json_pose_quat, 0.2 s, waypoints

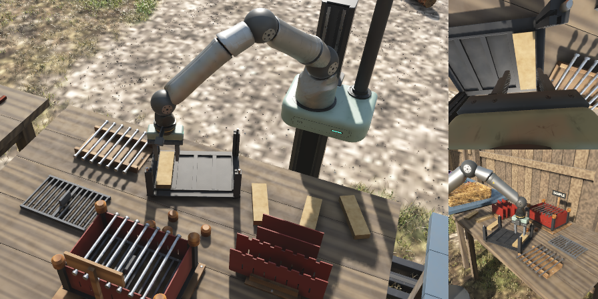R 519 -376 94, 0 0 -100, 37 -93 0, 56. Base. Camera 1513 185 1189, -69 -25 -68, -37 93 3
{"arm": {"position": [0.519, -0.376, 0.094], "rotation": [0.001, 0.983, 0.186, 0.001], "gripper": 0.056}, "base": [0.000, 0.000, 0.000]}

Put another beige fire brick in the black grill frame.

{"arm": {"position": [0.517, -0.345, 0.134], "rotation": [0.000, 0.982, 0.189, 0.000]}}
